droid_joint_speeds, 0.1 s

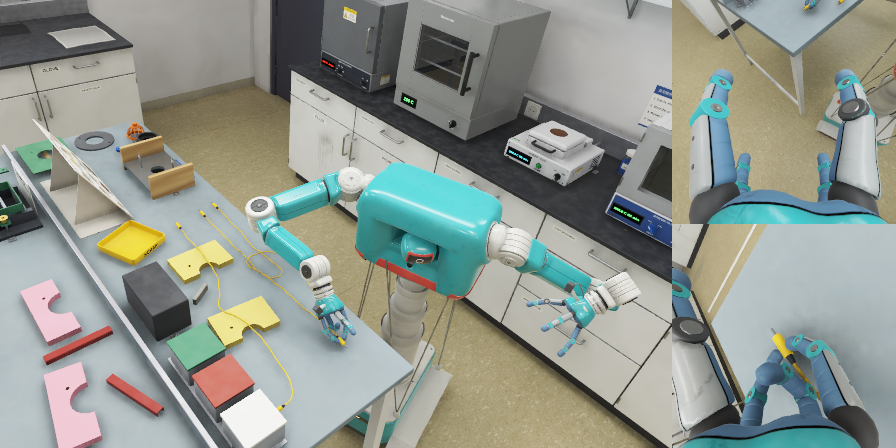R joints 66 52 -66 117 -115 44 17, 465 -48 27, 31 66 -68, -31 -61 -73, 67, tips 0 -98 105, 11 0 125, 0 -17 79, -11 0 124. L joints -26 57 70 127 -57 94 -89, 240 447 189, 51 -59 -62, -43 -80 40, 126, tips 0 73 123, 73 0 123, 0 -73 123, -73 0 123. Torso joints 370. Base. Camera 1364 370 1214, -70 -37 -61, -52 85 8

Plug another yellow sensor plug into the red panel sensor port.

[0.04, -0.52, 0.10, -0.20, -0.78, 0.55, 0.98, 0.47, 0.000, 0.000, 0.000, 0.000, 0.000, 0.000, 0.000, 0.000, 0.000, 0.000, 0.000, 0.000, 0.00, 0.00, 0.00, 0.00, 0.00, 0.00, 0.00, 0.00, 0.000, 0.000, 0.000, 0.000, 0.000, 0.000, 0.000, 0.000, 0.000, 0.000, 0.000, 0.000, 0.000, 0.000, 0.000, 0.00]
